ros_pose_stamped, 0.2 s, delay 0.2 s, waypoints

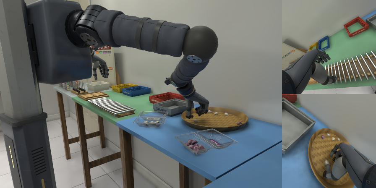R 471 -365 20, 0 0 -100, 95 -32 0, 18, tips 17 24 106, 17 70 107, 6 44 74, -10 40 66, -21 39 59. L 420 220 185, 0 0 -100, -100 0 0, 60, tips 15 -10 124, 21 -84 125, 4 -84 125, -12 -85 122, -27 -87 109. Camera -387 -807 352, 73 65 -22, 66 -75 -5
right_pose: {position: {x: 0.4708, y: -0.3651, z: 0.0199}, orientation: {x: -0.812, y: -0.583, z: -0.002, w: 0.001}}
right_gripper: {position: 0.0185}
right_thumb: {thumb_x: 0.0167, thumb_y: 0.0236, thumb_z: 0.1061}
right_index: {index_x: 0.0170, index_y: 0.0705, index_z: 0.1074}
right_middle: {middle_x: 0.0064, middle_y: 0.0437, middle_z: 0.0740}
right_ring: {ring_x: -0.0097, ring_y: 0.0404, ring_z: 0.0659}
right_little: {little_x: -0.0215, little_y: 0.0386, little_z: 0.0592}
left_pose: {position: {x: 0.4201, y: 0.2198, z: 0.1847}, orientation: {x: 0.708, y: -0.706, z: 0.000, w: 0.001}}
left_gripper: {position: 0.0597}
left_thumb: {thumb_x: 0.0151, thumb_y: -0.0097, thumb_z: 0.1243}
left_index: {index_x: 0.0210, index_y: -0.0844, index_z: 0.1255}
left_middle: {middle_x: 0.0041, middle_y: -0.0843, middle_z: 0.1254}
left_ring: {ring_x: -0.0124, ring_y: -0.0853, ring_z: 0.1217}
left_little: {little_x: -0.0275, little_y: -0.0869, little_z: 0.1088}

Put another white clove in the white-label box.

right_pose: {position: {x: 0.4690, y: -0.3684, z: 0.0190}, orientation: {x: -0.859, y: -0.513, z: 0.000, w: -0.002}}
right_gripper: {position: 0.0193}
right_thumb: {thumb_x: 0.0167, thumb_y: 0.0237, thumb_z: 0.1062}
right_index: {index_x: 0.0170, index_y: 0.0704, index_z: 0.1077}
right_middle: {middle_x: 0.0064, middle_y: 0.0437, middle_z: 0.0741}
right_ring: {ring_x: -0.0097, ring_y: 0.0404, ring_z: 0.0661}
right_little: {little_x: -0.0210, little_y: 0.0387, little_z: 0.0587}
left_pose: {position: {x: 0.4202, y: 0.2189, z: 0.1849}, orientation: {x: 0.708, y: -0.706, z: 0.000, w: 0.001}}
left_thumb: {thumb_x: 0.0152, thumb_y: -0.0094, thumb_z: 0.1243}
left_index: {index_x: 0.0209, index_y: -0.0846, index_z: 0.1255}
left_middle: {middle_x: 0.0041, middle_y: -0.0842, middle_z: 0.1254}
left_ring: {ring_x: -0.0125, ring_y: -0.0851, ring_z: 0.1217}
